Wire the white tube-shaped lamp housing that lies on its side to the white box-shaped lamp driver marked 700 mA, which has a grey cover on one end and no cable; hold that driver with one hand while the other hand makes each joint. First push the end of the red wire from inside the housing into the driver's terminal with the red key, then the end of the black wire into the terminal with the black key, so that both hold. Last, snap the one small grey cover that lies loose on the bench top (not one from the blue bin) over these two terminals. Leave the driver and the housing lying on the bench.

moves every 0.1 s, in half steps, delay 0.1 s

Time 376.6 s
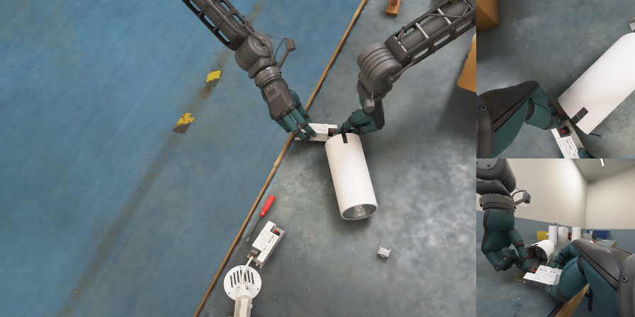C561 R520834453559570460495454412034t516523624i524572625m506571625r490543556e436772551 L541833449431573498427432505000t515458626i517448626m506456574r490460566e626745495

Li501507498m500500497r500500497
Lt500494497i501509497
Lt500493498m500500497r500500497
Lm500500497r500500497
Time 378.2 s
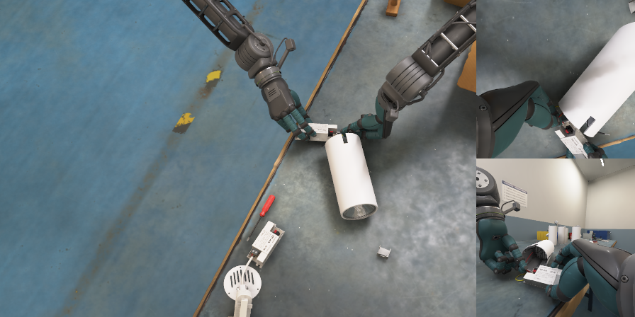C561 R520834453559570460495454412034t516523624i524572625m506571625r490543556e436772551 L543834449415552510449415510000t515458625i517449626m506456568r490459561e630742498

L501500502
hold
hold
hold
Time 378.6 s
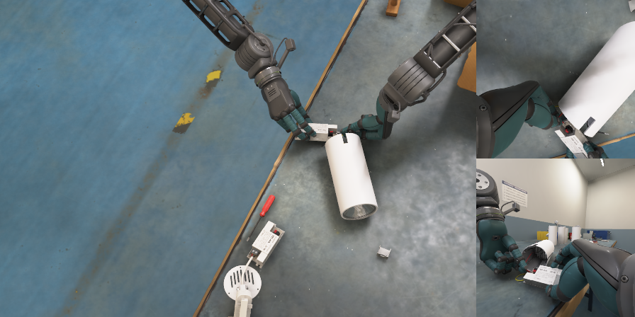C561 R520834453559570460495454412034t516523624i524572625m506571625r490543556e436772551 L543834449415551510450414510000t515458625i517449626m506456568r490459561e631742498

L501500502502500506500
Rt500530491m500484494 L501500502506498511500
L503500501508498512500
L503498501508498512500
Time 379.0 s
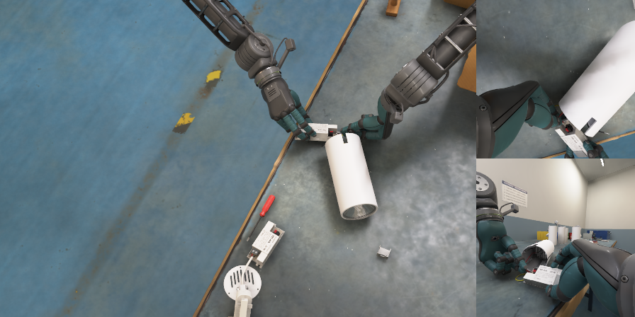C561 R520834453559570460495454412034t516522624i524572625m507571625r490543556e436772551 L543834450412546511454411507000t515458625i517449626m506456568r490459561e631742499

L503498501505500509500
L503500501501500504500
L500500500
hold
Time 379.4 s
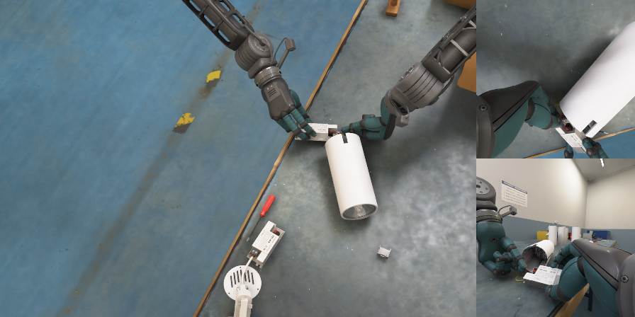C561 R520834453559570460495454412034t516522624i524572625m507571625r490543556e436772551 L543834450410543511458410505000t515458625i517449626m506456568r490459561e631742499

hold
hold
L498500501500502506500
L497500499502502512500
L499502498501500510500
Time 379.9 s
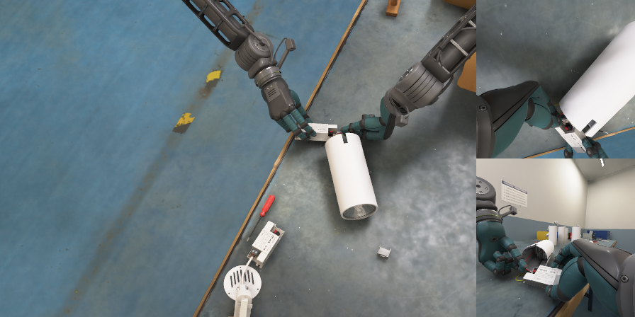C561 R520834453559570460495454412034t516522624i524572625m507571625r490543556e436772551 L543834450409540512460409505000t515458625i517449626m506456568r490459561e631743500

Lm500500499
hold
Lr500500499
Lt501492497
hold
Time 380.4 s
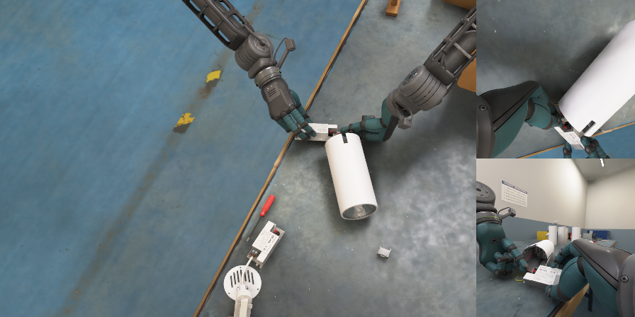C561 R520834453559570460495454412034t516522624i524572625m507571625r490543556e436772551 L543834449408537512463407505000t515458625i517449626m507456568r490458560e631743500

Li502509497
Lm500500499
hold
hold
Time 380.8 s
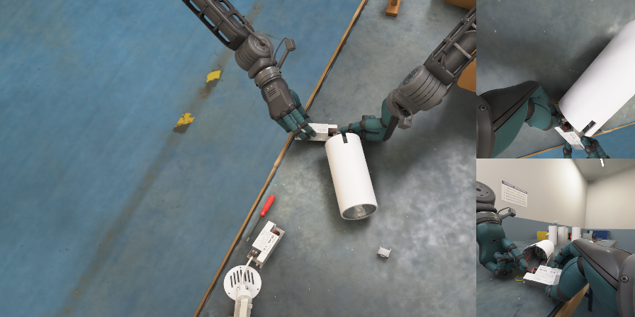C561 R520834453559570460495454412034t516522624i524572625m507571625r490543556e436772551 L543834449408538512463407505000t516459625i518449626m507456567r490459559e631743500

Lr500500499
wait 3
L499500503
L499498504
hold
L501500502
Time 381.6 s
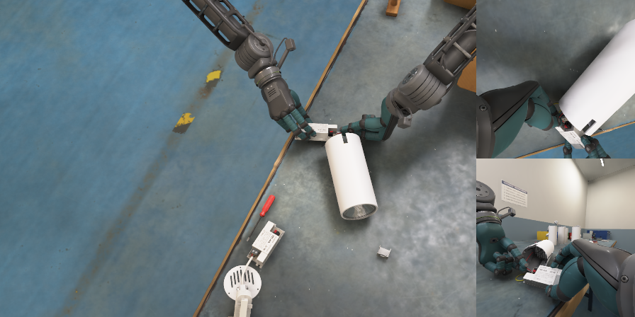C561 R520834453559570460495454412034t516522624i524572625m507571625r490543556e436772551 L543833450408538512463407505000t516459625i518449626m507456567r490459559e631743500

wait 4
L498500501
L496500501
L494500502
hold
